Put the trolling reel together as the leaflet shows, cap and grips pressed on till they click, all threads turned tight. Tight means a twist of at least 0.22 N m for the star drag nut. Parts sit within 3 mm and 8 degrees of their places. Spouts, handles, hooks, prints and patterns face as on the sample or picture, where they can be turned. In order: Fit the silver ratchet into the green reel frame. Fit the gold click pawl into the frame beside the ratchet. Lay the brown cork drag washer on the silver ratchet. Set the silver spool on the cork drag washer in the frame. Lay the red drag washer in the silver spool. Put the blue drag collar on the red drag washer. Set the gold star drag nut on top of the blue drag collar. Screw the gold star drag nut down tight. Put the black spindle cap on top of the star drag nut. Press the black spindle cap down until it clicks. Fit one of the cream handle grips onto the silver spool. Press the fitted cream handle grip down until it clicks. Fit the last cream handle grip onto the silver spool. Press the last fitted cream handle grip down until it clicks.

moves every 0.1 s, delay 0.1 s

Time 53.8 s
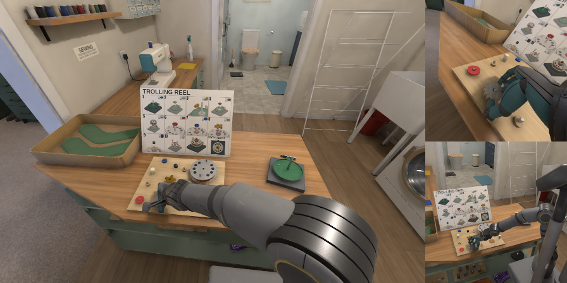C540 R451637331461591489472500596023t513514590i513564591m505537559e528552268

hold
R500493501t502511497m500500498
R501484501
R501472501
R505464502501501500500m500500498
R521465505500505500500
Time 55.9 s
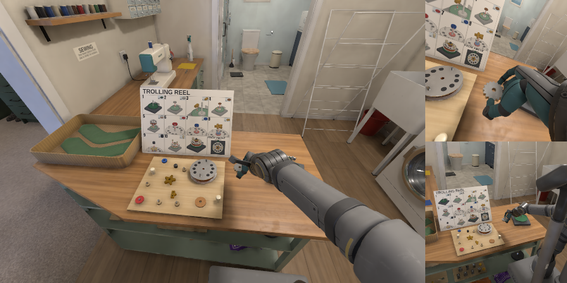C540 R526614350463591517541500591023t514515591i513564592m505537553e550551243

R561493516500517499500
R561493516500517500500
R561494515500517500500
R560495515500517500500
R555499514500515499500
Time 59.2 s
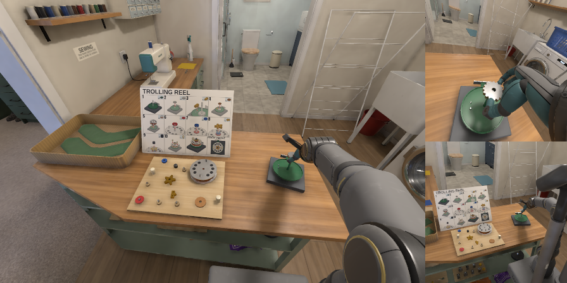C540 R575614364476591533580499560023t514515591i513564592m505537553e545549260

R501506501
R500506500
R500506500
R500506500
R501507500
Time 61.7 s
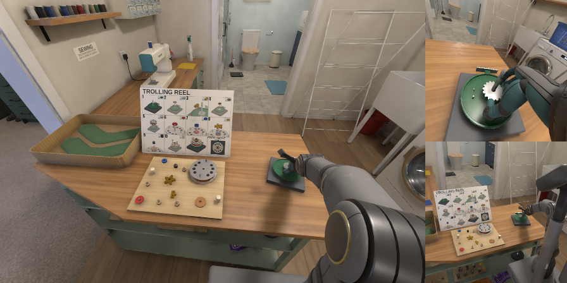C540 R576630364476591533580499560023t513514591i514563592m505538552e543550267

R501506500
R501505500
hold
hold
hold
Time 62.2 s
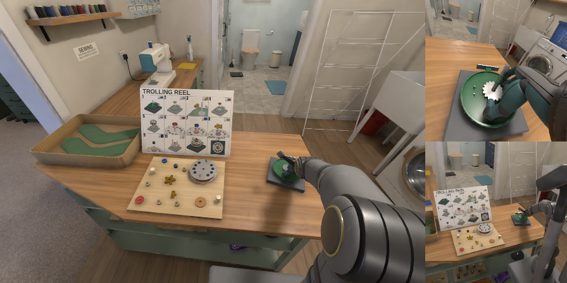C540 R576633364476591533580499560023t513514591i514563592m505538552e543550268

R500499500t501509498i501492497
Rt500503499i500497499
Rt500499500i500501500
Rt500498500
Rt499497500i500502500
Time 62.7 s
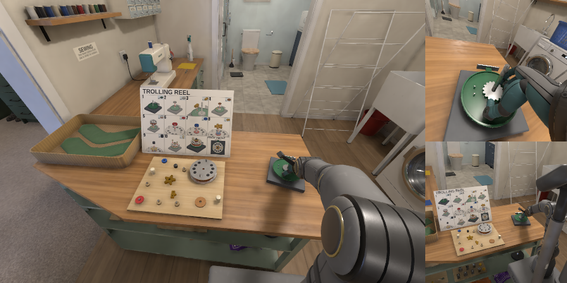C540 R576632364476591533580499560024t513514591i513564592m505538552e543550268

Rt498497500i500503500
Rt499496501i499504500
Rt500498500i500504500m500499504
Rm500500505
R501496500i500501500m500500505
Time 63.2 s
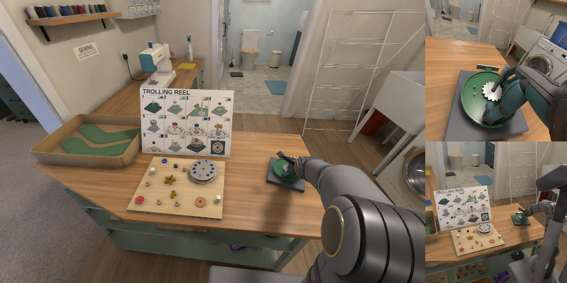C540 R576632364476591533580499560031t512509591i513569592m505537554e543550268

R501487500m500500505
R500477500m500499504
R500468500m500499504
R500463501
R500461501
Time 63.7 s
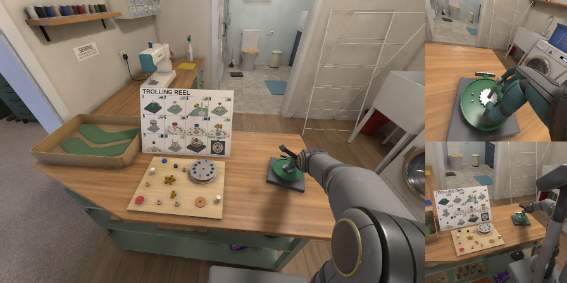C540 R576625364476591533580499560031t513510591i513569592m505536561e544550264

R497463500499499500500t500503500i500496500
R488468497498497499500t501504500
R475478494497494498500i501496500
R461492491496491497500i500499499
R450504488494488495500t500504499i500496499m500500499e504501484
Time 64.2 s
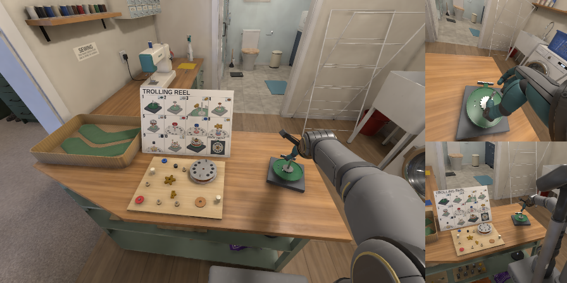C540 R569609362476593529577499564025t513513591i513565592m505536562e545549256

R445510487493487494500t500501500i500499500m500501500e504501487
R443512486494487494500t500503499i501496499m500500499
R444512486494487494500t500499500i500501500m500500501
R443512486494487494500
R443512486494487494500
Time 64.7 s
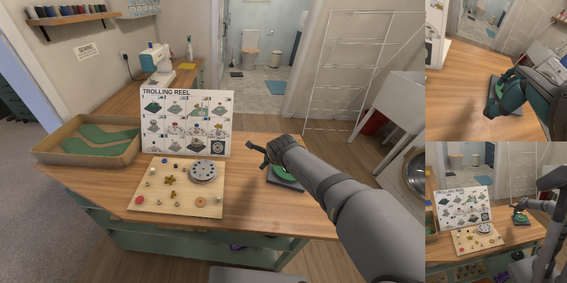C540 R547613356481597517564499577021t513516590i514562591m505536562e546550250

R443512486495487493500
R443512486495487493500
R443512486495486493500
R443512486496486493500
R443512486496487493500
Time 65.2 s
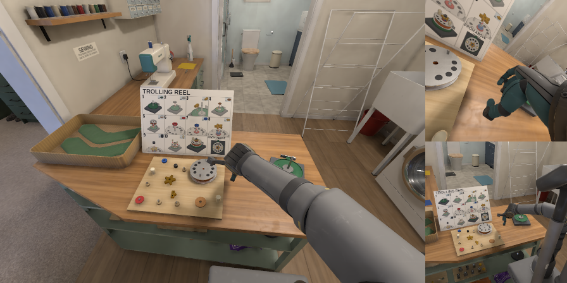C540 R520619349490599506546500589023t513514590i514564591m505536563e543549252

R444512486496487492500
R444512486497487492500
R443512486497487492500
R443512485498487493500
R443512485498487493500
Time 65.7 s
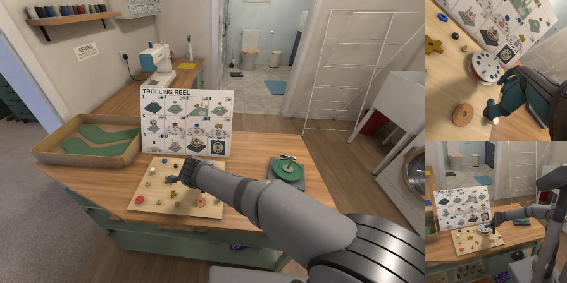C540 R491625341504600499524500597023t513514590i514564591m505536563e536550261

R443512485498487492500
R444512485499487492500
R447511486499488493500
R455510488499489494500
R466507491500492495500
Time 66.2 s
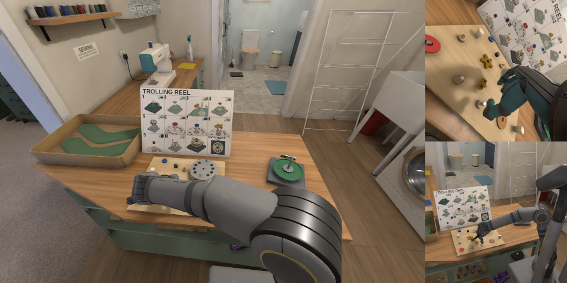C540 R465631334517598499504500600023t513514590i514564591m505536563e524554272

R482504495500495498500
R494501498
hold
R501499501500500500500
hold
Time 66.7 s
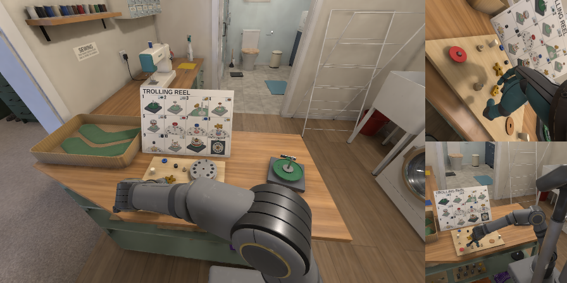C540 R458632332520598500498500600023t513514590i514564591m505536563e518556275

hold
R506502506500499500500
R511505512500498500500
R514508517
R514510517501498500500
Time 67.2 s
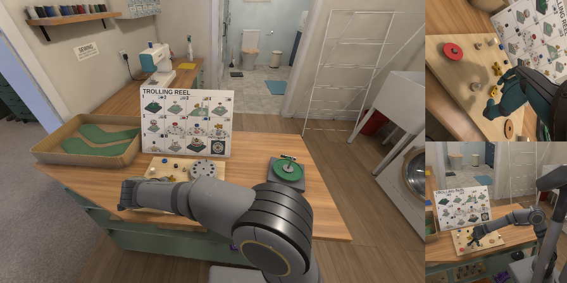C540 R460634335521598500497500600023t513514590i514564591m505536563e518556276

R510513511
R505513505
R502509502
hold
hold
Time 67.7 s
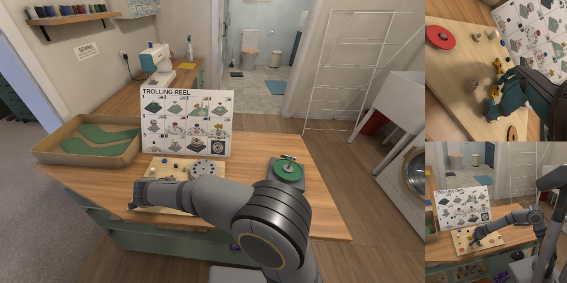C540 R463639339521598501495499600023t513514590i514564591m505536563e519557277

Rt500502500i500498500
Rt501505500i501495500
hold
Ri500495500
Ri500496501
Rt500502500i500496501
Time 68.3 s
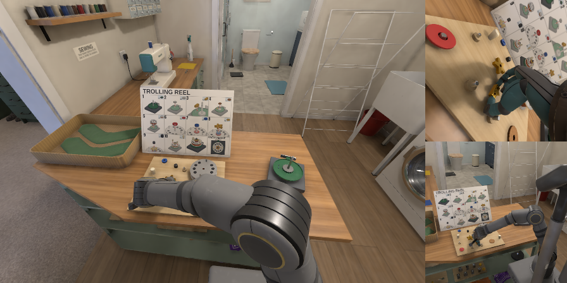C540 R463639339521598501495499600016t514519591i514559591m505536563e518557277

Rt500499500i500499500
Rt500501499i501498498m500500499
Rt500505498i501495497m500500497
Rt500507498i501493497
Rm500500497
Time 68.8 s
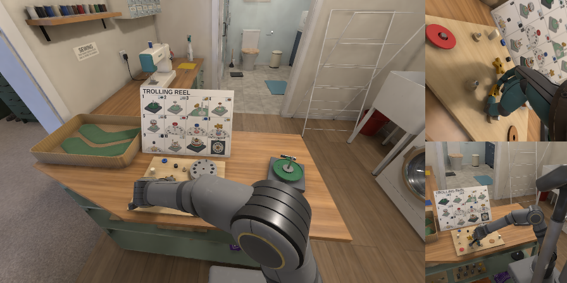C540 R463639339521598501495499600014t514520590i515556591m505537561e518557277

R501499500t501507498i501492498m500500497
hold
Rm500500497
hold
hold
Rm500500498
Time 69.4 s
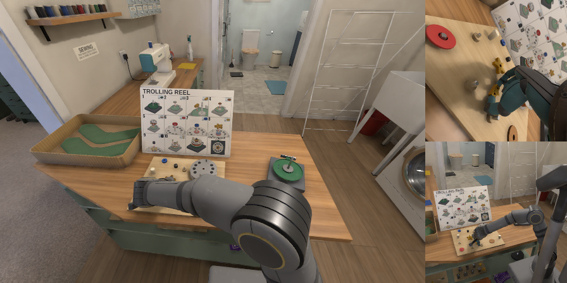C540 R463639339521598501495500600013t514520591i514557591m505537556e518557277

hold
hold
R502500501t500507497m500501498
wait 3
R501493500
R501485500
R502473501
R505465502
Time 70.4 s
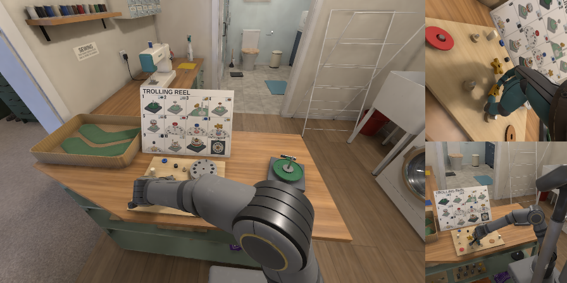C540 R464637339521598501495500600014t514521591i514557592m505538553e519556277

R519464505500502500500
R535468509500504500500
R550476514500506500500
R556483516499506500500
R559488517499507500500
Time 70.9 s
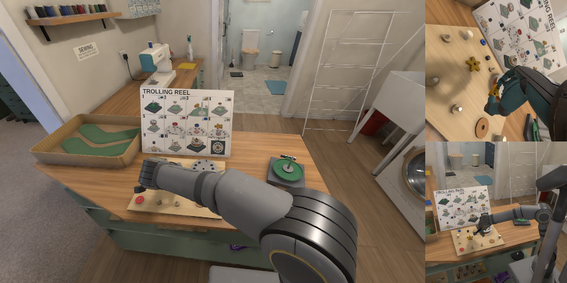C540 R475622342521598501500499600014t514521591i514557592m505538553e528552270

R561489517500507500500
R561489517500507500500
R560489517500507500500
R560489517500507500500
R560489517500507500500
